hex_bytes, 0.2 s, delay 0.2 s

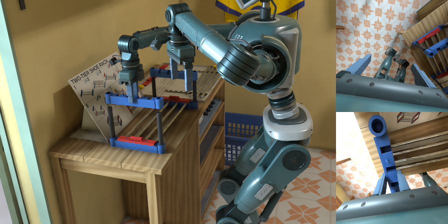R -160 567 1369, -1 100 1, 36 -1 93, 27. L 20 432 1164, 1 100 0, -34 0 94, 110. Base. Camera 784, -2 42 91, 100 5 0

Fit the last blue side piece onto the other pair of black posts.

7FE7FF879800800800D51800800800800800800000800800800
